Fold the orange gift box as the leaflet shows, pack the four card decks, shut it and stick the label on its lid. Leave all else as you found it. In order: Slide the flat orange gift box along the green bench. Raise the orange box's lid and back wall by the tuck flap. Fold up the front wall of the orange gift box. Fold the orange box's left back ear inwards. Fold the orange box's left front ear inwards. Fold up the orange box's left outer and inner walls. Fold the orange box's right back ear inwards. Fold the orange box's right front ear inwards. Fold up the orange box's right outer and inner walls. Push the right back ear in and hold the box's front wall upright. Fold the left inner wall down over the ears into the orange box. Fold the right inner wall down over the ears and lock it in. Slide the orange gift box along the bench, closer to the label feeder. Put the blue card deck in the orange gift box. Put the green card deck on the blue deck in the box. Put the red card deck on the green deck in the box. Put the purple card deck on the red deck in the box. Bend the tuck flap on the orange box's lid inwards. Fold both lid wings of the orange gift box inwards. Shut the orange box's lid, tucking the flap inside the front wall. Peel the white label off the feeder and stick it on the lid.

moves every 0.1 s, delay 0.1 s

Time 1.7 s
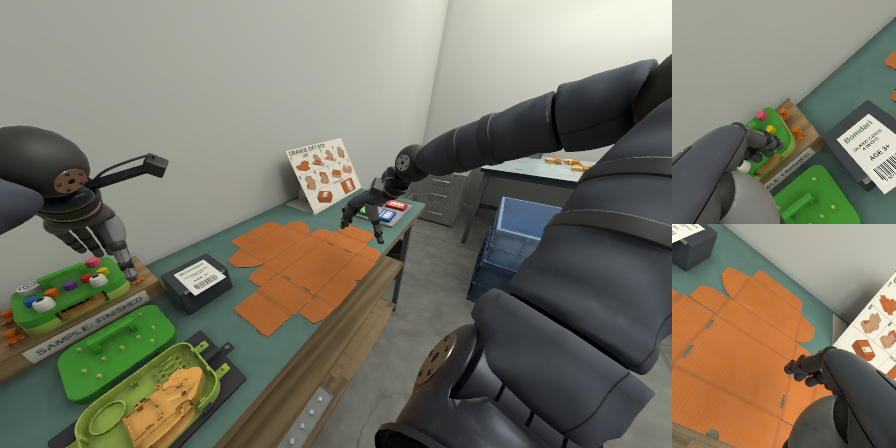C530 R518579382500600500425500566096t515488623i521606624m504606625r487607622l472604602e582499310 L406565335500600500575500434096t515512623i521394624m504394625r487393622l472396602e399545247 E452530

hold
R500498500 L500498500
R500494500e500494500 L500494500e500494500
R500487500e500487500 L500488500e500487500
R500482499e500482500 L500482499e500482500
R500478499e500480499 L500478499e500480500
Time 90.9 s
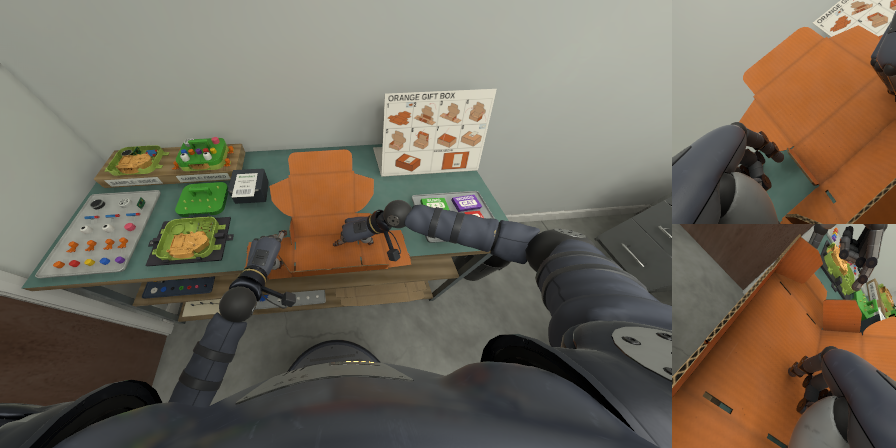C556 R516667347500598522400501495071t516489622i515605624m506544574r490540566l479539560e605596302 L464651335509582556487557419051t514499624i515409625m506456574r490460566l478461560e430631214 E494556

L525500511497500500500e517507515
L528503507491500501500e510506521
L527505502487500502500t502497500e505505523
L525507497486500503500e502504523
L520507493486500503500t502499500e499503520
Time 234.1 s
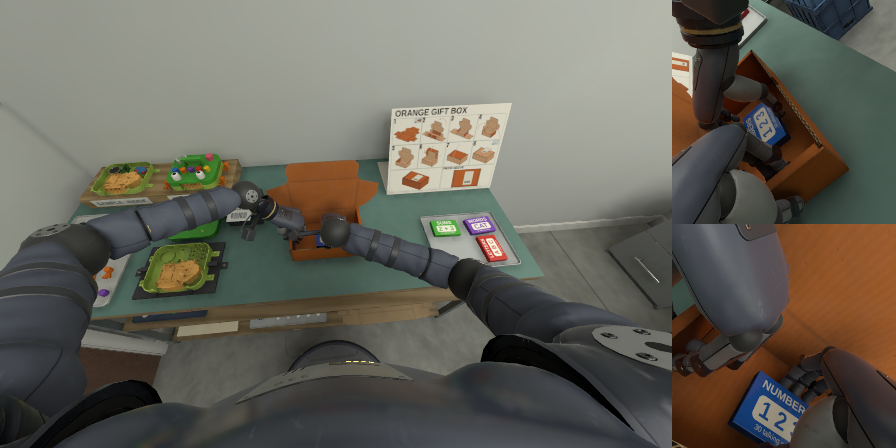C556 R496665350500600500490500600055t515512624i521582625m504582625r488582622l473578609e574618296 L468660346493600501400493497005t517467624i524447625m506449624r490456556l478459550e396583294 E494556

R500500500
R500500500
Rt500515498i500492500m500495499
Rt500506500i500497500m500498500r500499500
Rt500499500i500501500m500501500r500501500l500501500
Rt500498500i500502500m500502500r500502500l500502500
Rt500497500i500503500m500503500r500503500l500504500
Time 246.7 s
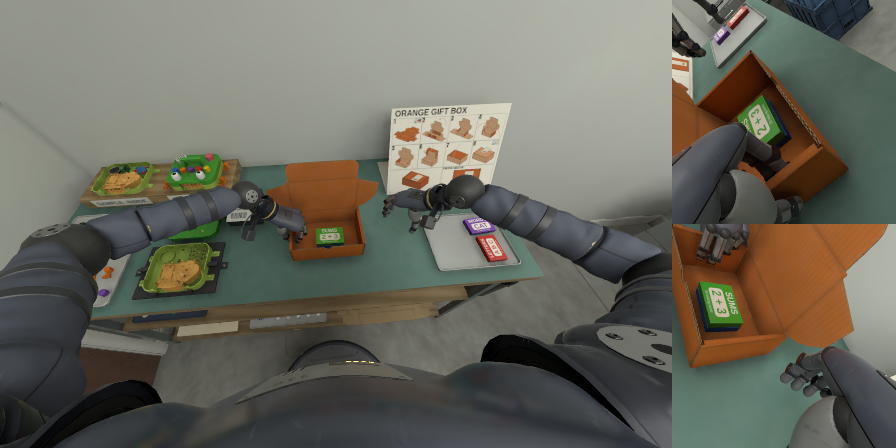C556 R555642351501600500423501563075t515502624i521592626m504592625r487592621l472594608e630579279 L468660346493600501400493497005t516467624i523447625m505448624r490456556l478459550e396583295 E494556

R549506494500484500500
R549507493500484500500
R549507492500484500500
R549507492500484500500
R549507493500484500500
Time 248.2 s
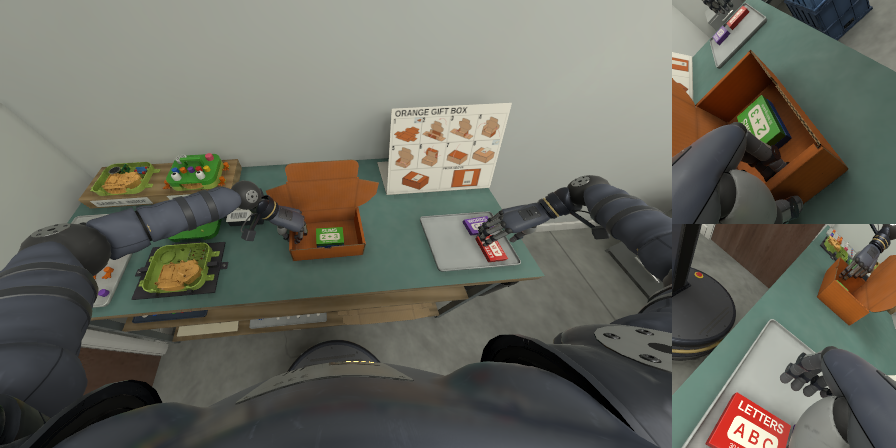C556 R628652341499600501401500487075t515502624i521592626m504592625r487592621l472594608e630578279 L468660346493600501400493497005t516467624i523447625m505448624r490456556l478459550e396583294 E494556

hold
hold
R501510500t500502500m500499500r500498500l500498501
R503521501t500508500i500497500m500498500
R502524501t500502500i499500500m500499500
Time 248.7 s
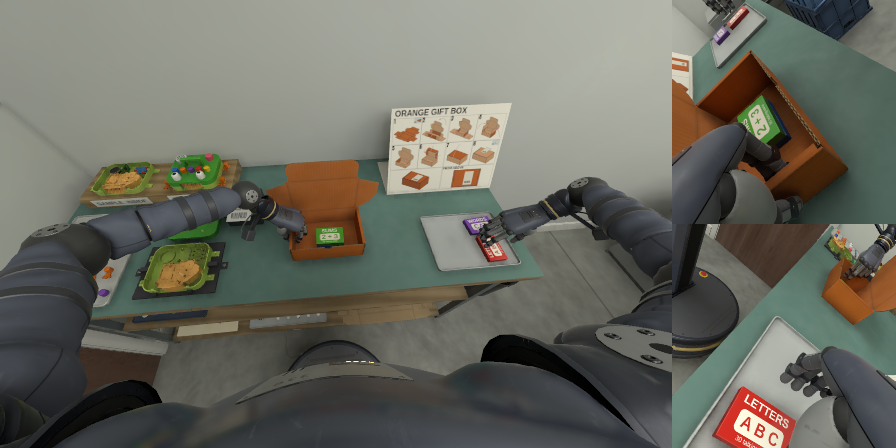C556 R629657341500600501401500487072t516505624i521591626m504591625r487591621l472592608e629580281 L468660346493600501400493497005t516467624i523447625m505448624r490456556l478459550e396583295 E494556

R501522501t500508500i500496500m500497500
R500517500t499498500i500499500m500499500
R500512500
R500506500
Rt500498500
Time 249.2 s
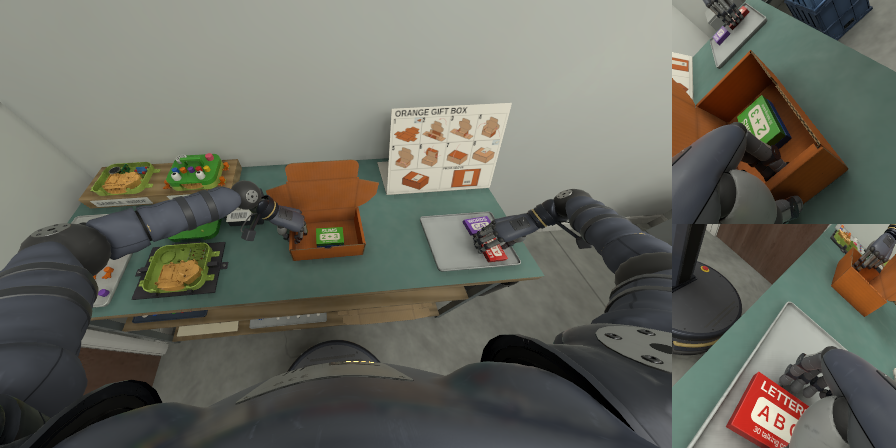C556 R630665342500600500401500487069t515505624i521589626m504589625r487590621l472592608e625585284 L468660346493600501400493497005t516467624i523447625m505448624r490456556l478459550e396583295 E494556

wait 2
Rt500508500i500493500m500492500r500491500l500492501
Rt500511500i500489500m500489500r500488500l500489501
Rt500501500i500499500m500498500r500495500l500496500
Rt500503500i500501500m500501500r500498500l500499500
Rt500511499i500499499m500501499
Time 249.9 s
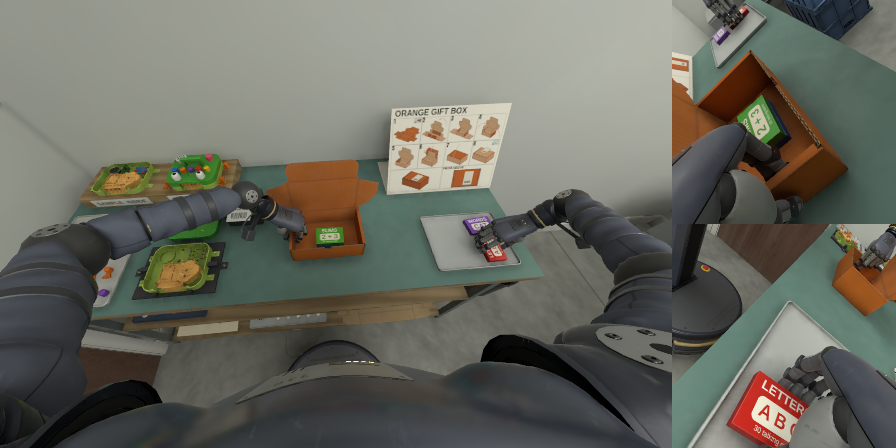C556 R630665342500600501401500487060t515509625i521584626m504583625r487582621l472583609e625585284 L468660346493600501400493497005t516467624i523447625m505448624r490456556l478459550e396583294 E494556

Rt501517498i500493499m500497499r500498500
R500494500
R500483500t500517498i500489500m500492500l500496500
R494475501500503500500r501497500
R482472502500508500500
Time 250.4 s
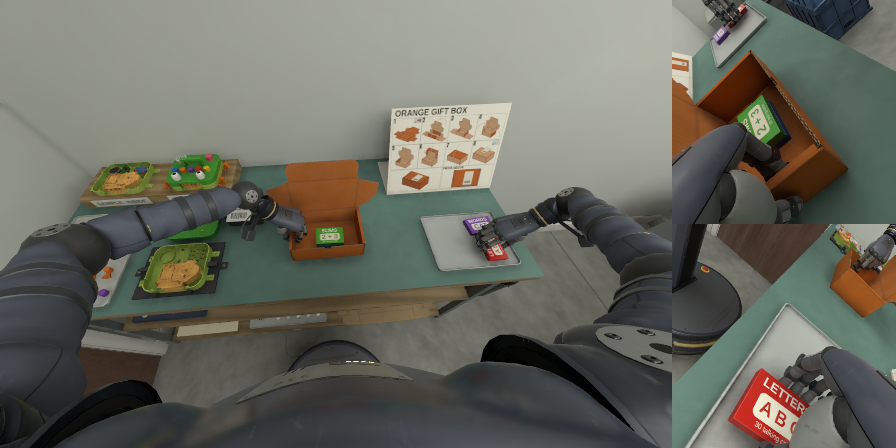C556 R629660342500600501401500488055t516513624i521583625m504583625r487583622l472580610e628582280 L468660346493600501400493497005t516467624i523447625m505448624r490456556l478459550e396583294 E494556

R469476503500513500500
R459484505500516500500t500518498m500494499r500497500e513481482
R455491506500517501500e509484486
R455493506500518501500
R454493506500519500500
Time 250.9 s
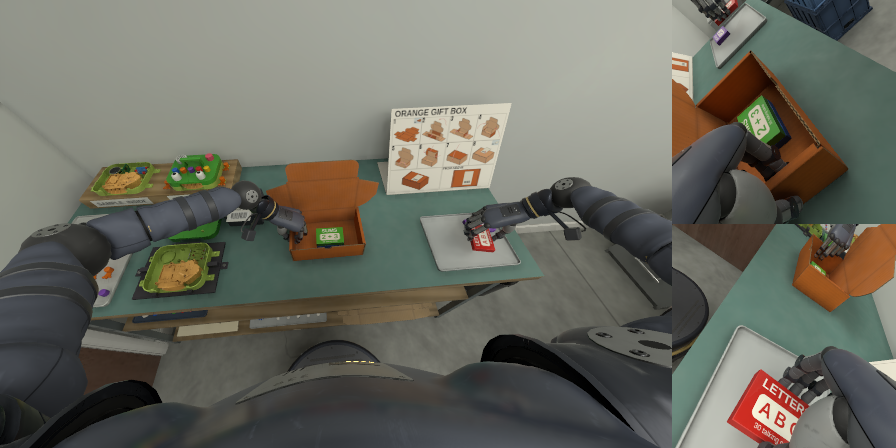C556 R610651344501600500401501515055t516512625i521582626m504582626r487582622l472579610e634573271 L468660346493600501400493497005t516467624i523447625m505448624r490456556l478459550e396583295 E494556

R454493506500519500500
R455493506501518501500
R455493507501518501500
R455493507500518501500
R454493506500519500500 Lt499483494i500507497
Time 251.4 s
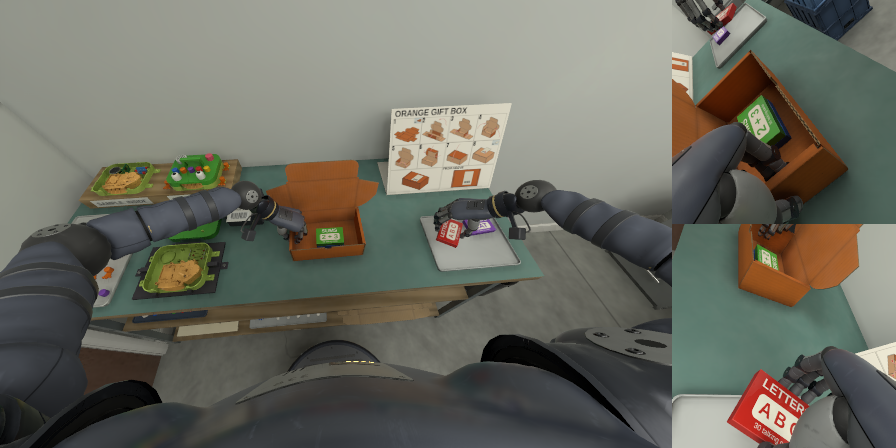C556 R584647348501600500412501548055t516512625i521582626m504582626r487582622l472579610e635572271 L468660346493600501400493497005t516467624i523447625m505448624r490456556l478459550e396583295 E494556

R455493506500519500500
R454493506500518501500
R455493506500518500500
R454493506500519500500
R453493506500519500500
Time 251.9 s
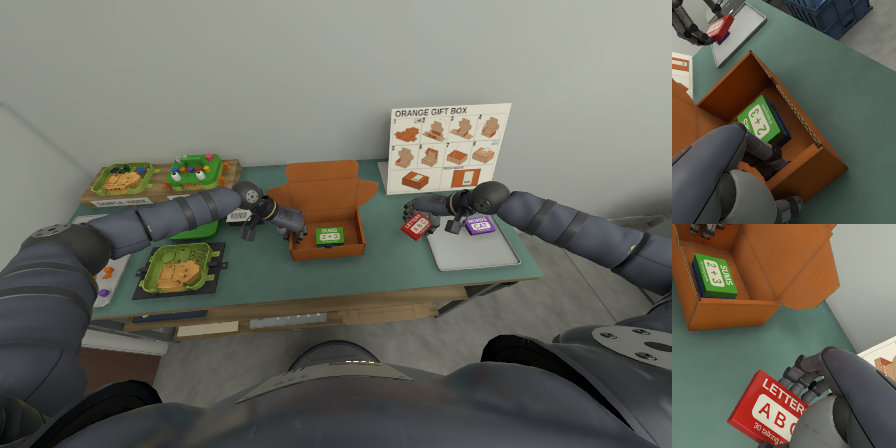C556 R559644351501600500434501575055t516512625i521582626m504582626r487582622l472579610e629581279 L468660346493600501400493497005t516467624i524447625m505448624r490456556l478459550e396583295 E494556

R451494505500518500500e473532525
R448495503501518500500e466533528
R447496501501516500500
R447497499500514500500
R447498497500513500500t499518498
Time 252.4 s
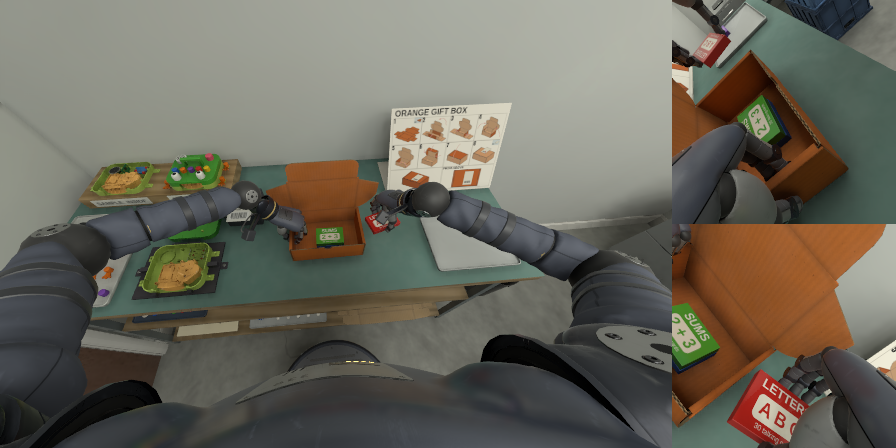C556 R531641353501600500462501592055t516512625i521582626m504582626r487582622l472579610e609599293 L468660346493600501400493497005t516467624i524447625m505448624r490456556l478459550e396583294 E494556

R447498497500513500500
R448499497500513500500
R450503497500512500500
R453512497500511500500e449514511
R466522499501508500500 Lt500483495m500507497
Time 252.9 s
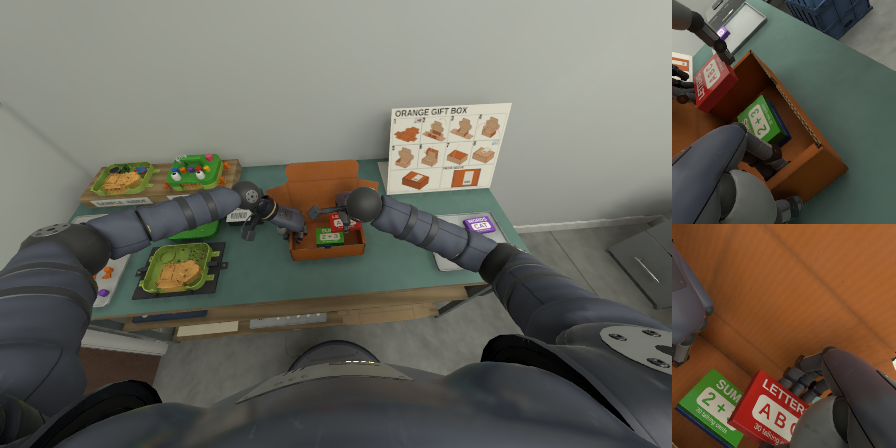C556 R502642351500600499485501599055t515512625i521582626m504582626r487582622l472579610e579611303 L468660346493600501400493497005t516467624i524447625m505448624r490456556l478459550e396583294 E494556

R484529500
R497528500
R501521501500500500500
R501515500
R500511500
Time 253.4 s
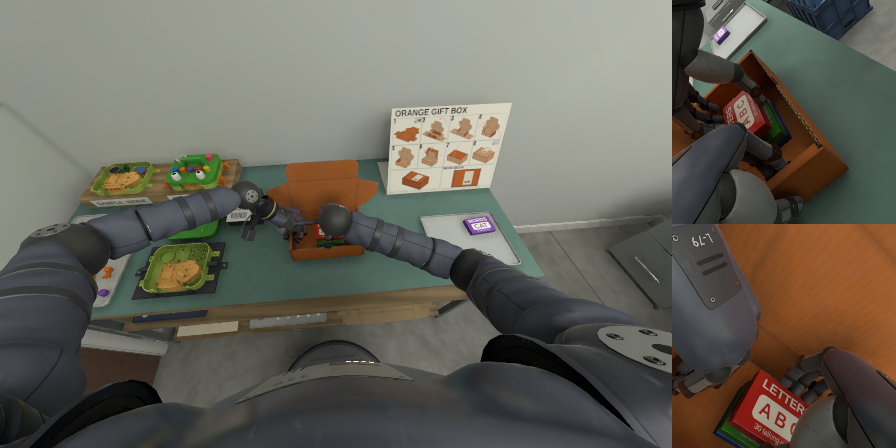C556 R495655351501600499491501600055t515512625i521582626m504582626r487582622l472579610e574615300 L468660346493600501400493497005t516467625i524447625m506448624r490456556l478459550e396583295 E494556

R500507500
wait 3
Lt501483494
Rt500514498i499493499m500496499
Rt500505500i500498500m500498500r500499500
Rt500499500i500501500m500501500r500501500l500501500
Rt500498500i500502500m500502500r500502500l500503500
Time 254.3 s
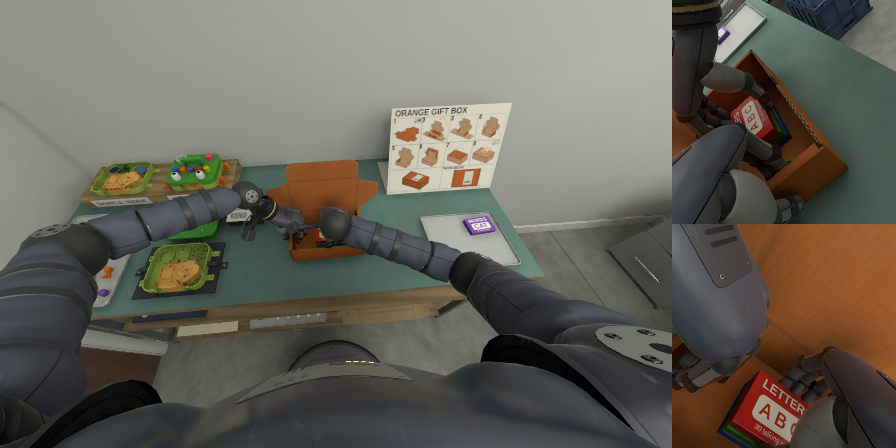C556 R496657351501600500490500600058t515510625i521583626m504583626r487583622l472579610e574616299 L468660346493600501400493497005t516467624i524447625m506448624r490456556l478459550e396583294 E494556

Rt500497500i500503500m500504500r500504500l500504500
Rt500496500i500504500m500504500r500505500
Rt500492500i500508500m500507500r500508500l500509499
Ri500506500
Rl501506499
Rl500504499
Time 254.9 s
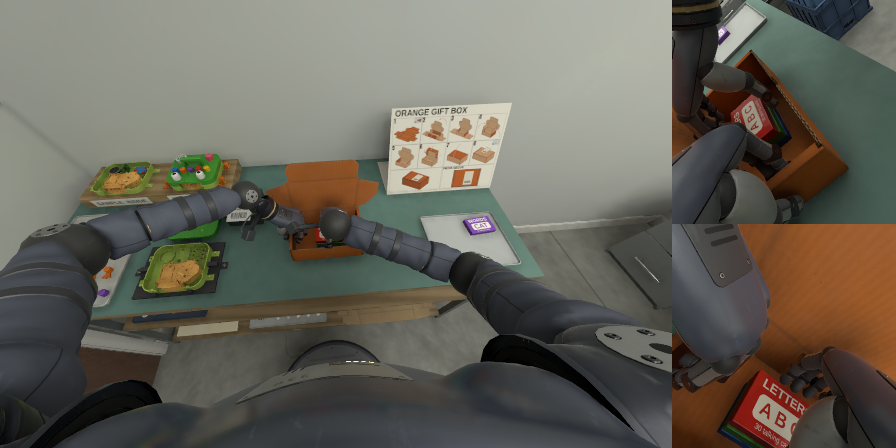C556 R496658351501600500490500600075t515502625i521592626m504591626r487592622l472591609e574616299 L468660346493600501400493497005t516467624i524447625m506448624r490456556l478459550e396583294 E494556

hold
R500499500
R500496500
R500484499
R502471498e503492509
R510463498e510488510
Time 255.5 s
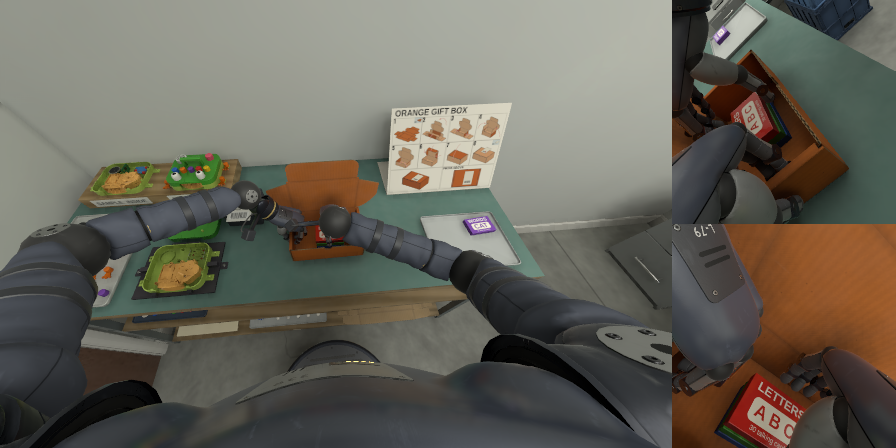C556 R496651351500600500490500600075t515501625i521592626m504591626r487592622l472593608e575614301 L468660346493600501400493497005t516467624i524447625m506448624r490456556l478459550e396583294 E494556

R522462498
R537475500500499500500
R549491501
R554499501499499500500
R554501501e550483481
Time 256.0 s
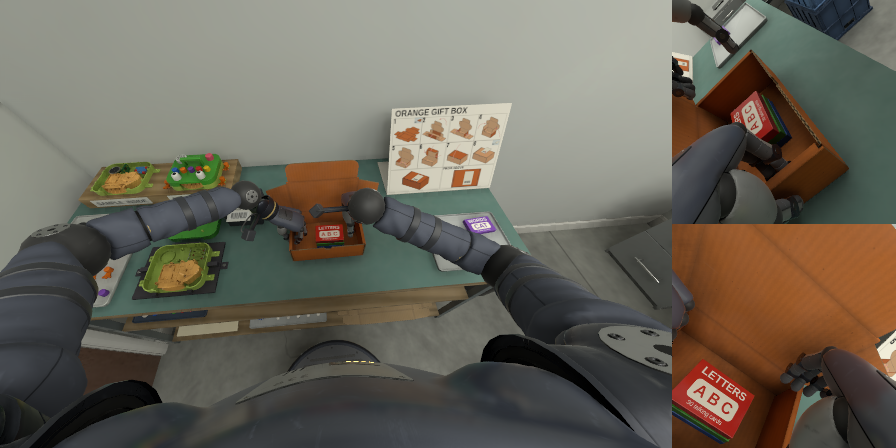C556 R517640351500600500489500599075t515501625i521592626m504591626r487592622l472593608e594608298 L468660346493600501400493497005t516467624i524447625m506448624r490456556l478459550e396583294 E494556

R553502502500499500500
R553501502500499500500
R554502502500499500500
R554503504500499500500
R553505505 Lt501483494i497508497m499508495
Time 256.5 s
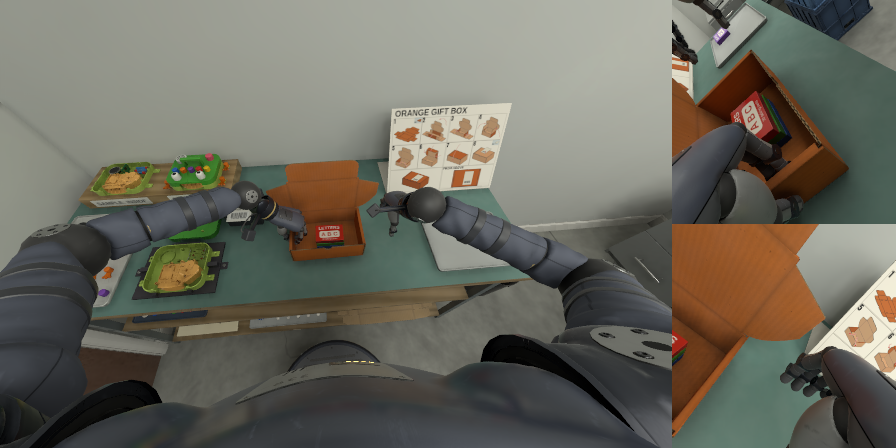C556 R547641353500600500487500599075t515501625i521592626m504591626r487592622l472593608e618595285 L468660346493600501400493497005t516467624i524447625m506448624r490456556l478459550e396583294 E494556

R553506506500499500500
R553506507
R552507508
R552508508500499500500e517471485
R552508508e514472488
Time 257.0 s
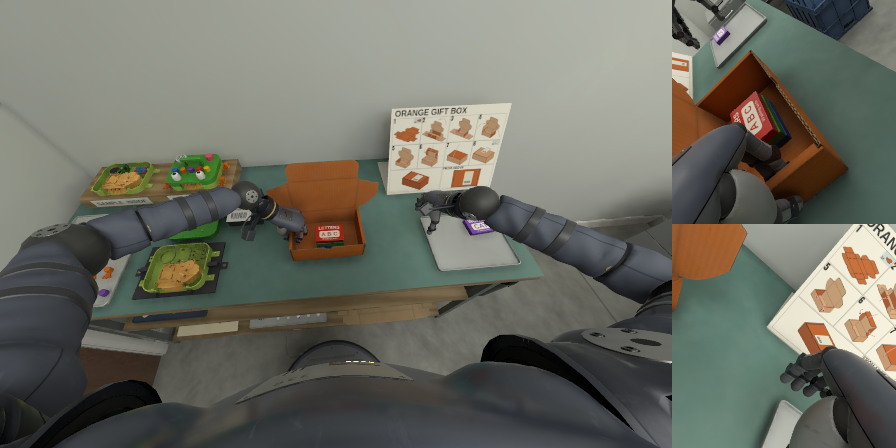C556 R576645357500600499485501599075t515501625i521592626m504591626r487592622l472593608e632580273 L468660346493600501400493497005t516467624i523447625m505448624r490456556l478459550e396583295 E494556

R553507508
R553507508
R553508508500499500500
R552508508
R551507508
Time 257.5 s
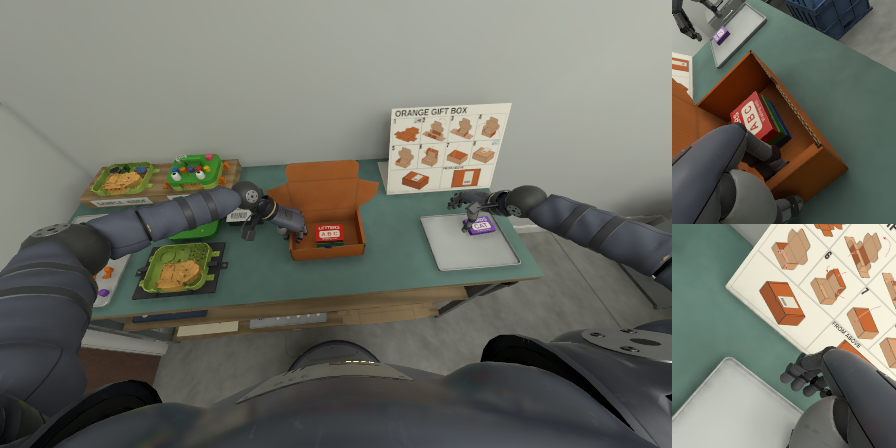C556 R605649362500600499484501599075t515501625i521592626m504591626r487592622l472593608e636570269 L468660346493600501400493497005t516467624i523447625m505448624r490456556l478459550e396583295 E494556

R549507508500499499500
R542506507
R532505505
R518503502
R505501500
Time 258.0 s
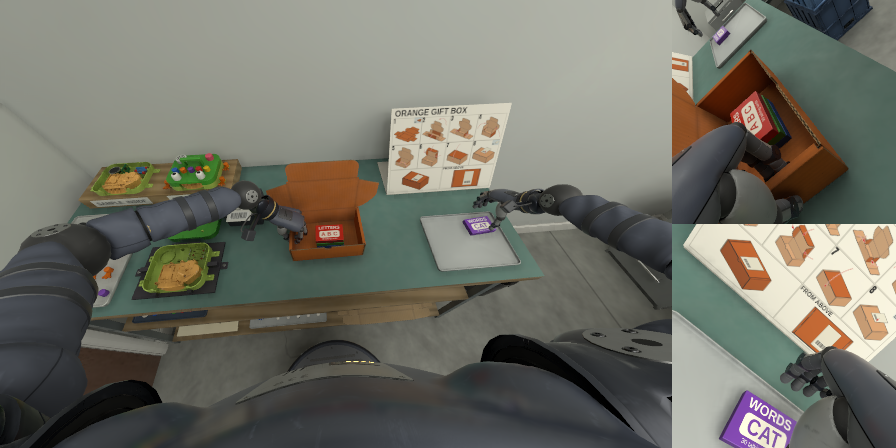C556 R626652365500600499483501599075t515501625i521592626m504591626r487592622l472593608e635571269 L468660346493600501400493497005t516467624i523447625m505448624r490456556l478459550e396583294 E494556

hold
hold
hold
R501510500t500503500i500497500m500498500r500498500l500499500
R503521500t500504500i500499500m500499500
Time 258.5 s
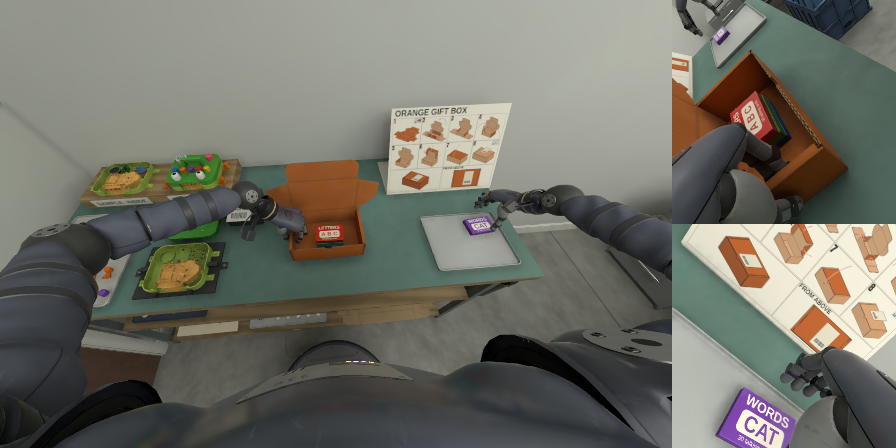C556 R626653365501600499483501599075t515502625i521592626m504591626r487592622l472593608e636571269 L468660346493600501400493497005t516467624i523447625m505448624r490456556l478459550e396583295 E494556

R502524500t500502500i500498500m500498500
R501522500t500504500i500498500
R501518500t500510500i500495500m500496500
R500512500t500502500i499500500m500499500
R500505500t500497500i500501500
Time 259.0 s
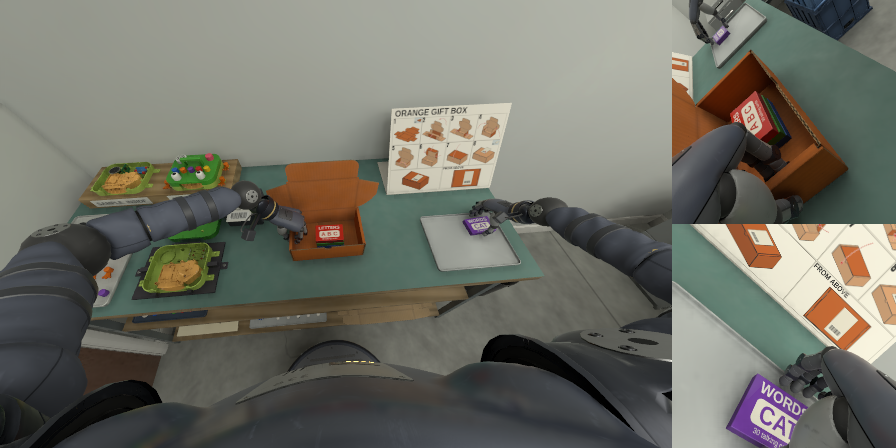C556 R627664365501600499483501599063t515510625i521587626m504588626r487590622l473588609e633578272 L468660346493600501400493497005t516467624i523447625m505448624r490456556l478459550e396583294 E494556

Rt500494500m500502500
Rm500501500
hold
Rt500503500i500497500m500496500r500496500l499499500
Rt500511500i500489500m500489500r500488500l499492500
hold
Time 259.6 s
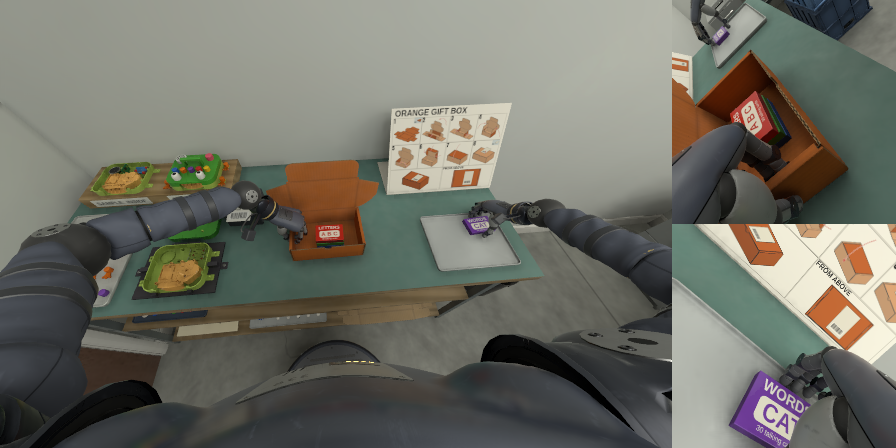C556 R626665365501600499483501599066t515506625i521587626m504587626r487588622l473586610e632579272 L468660346493600501400493497005t516467624i523447625m505448624r490456556l478459550e396583295 E494556

Rt500502500i500500499m500500499r500495500l500498499
Rt500508499i500500499m500502499
Rt500515499i500497500m500500499 Lt500483494m500508496
R500498500t500516499i500494500m500497500r500497499
R500489500t500517498i500489500m500492500l500498500
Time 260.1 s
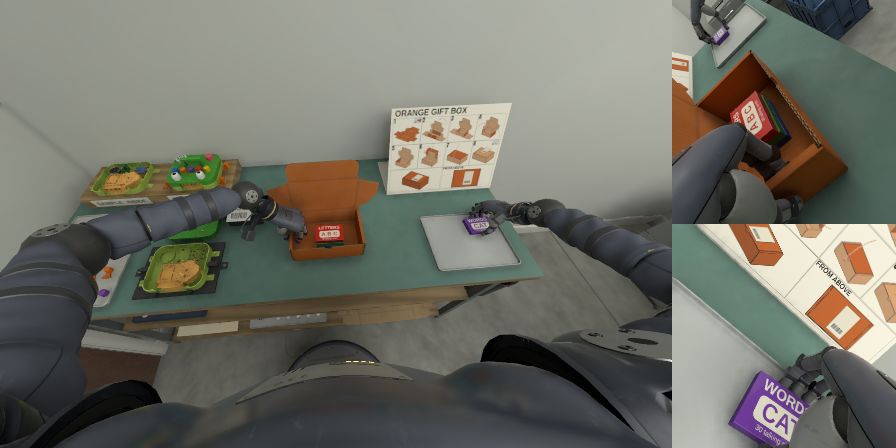C556 R626665365501600499483501599056t516512625i521583625m504584625r487583622l473582610e632579272 L468660346493600501400493497005t516467624i523447625m505448624r490456556l478459550e396583294 E494556

R498479499i500488499m500492499l500496500
R488473498r501496500
R476472497
R463479495t500518497i500491499
R453488493500501500500m500495499
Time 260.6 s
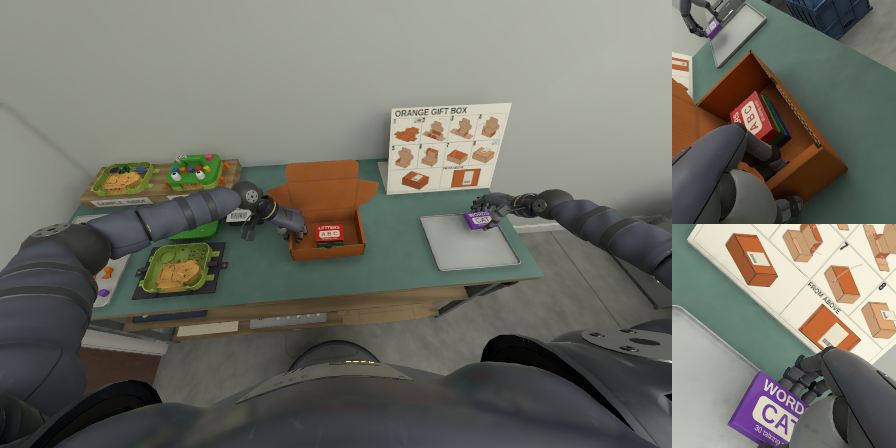C556 R619653364501600500483501599055t516511625i521581625m504581625r487581622l472578610e635571269 L468660346493600501400493497005t516467624i523447625m505448624r490456556l478459550e396583295 E494556

R449492493
R449492493500501501500
R449492493500501501500
R450492492
R450492493500501500500e492515511
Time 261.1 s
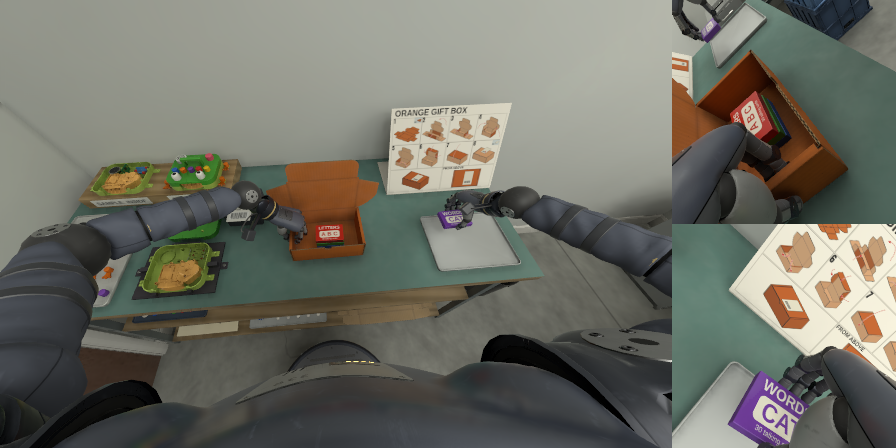C556 R591648360501600500485500599055t516512624i521582625m504582625r487581622l472578610e634575271 L468660346493600501400493497005t516467624i523447625m505448624r490456556l478459550e396583295 E494556

R450492493
R449492493500501500500
R449492493499501501500
R449492493499501501500
R450493493500501500500
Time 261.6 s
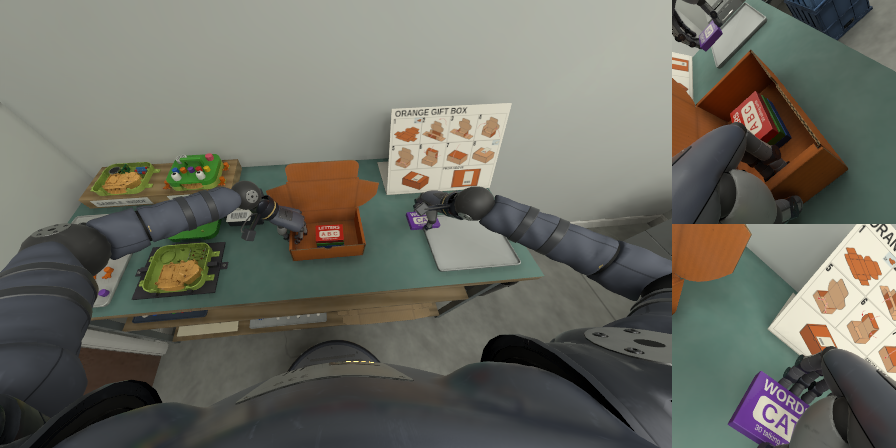C556 R563644356500600499487501599055t516512624i521582625m504582625r487581622l472578610e626588279 L468660346493600501400493497005t516467624i523447625m505448624r490456556l478459550e396583295 E494556

R449494494
R449494495500501500500e468525525
R449496495e465523526
R449496496e461522524
R449497496e458521523
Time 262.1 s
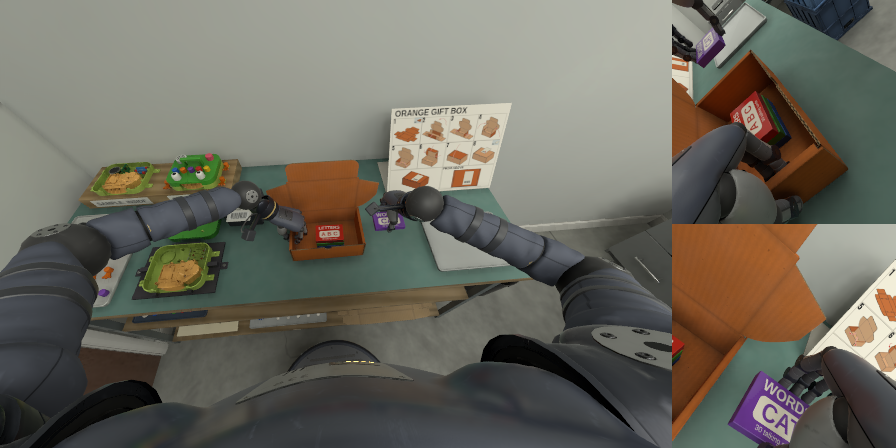C556 R535641353500600499489501599055t516512624i521582625m504582625r487581622l472578610e607602292 L468660346493600501400493497005t516467624i523447625m505448624r490456556l478459550e396583294 E494556

R448499496500501500500e456518522
R448499497t499518498m501494499
R449499498
R451503497
R456508497
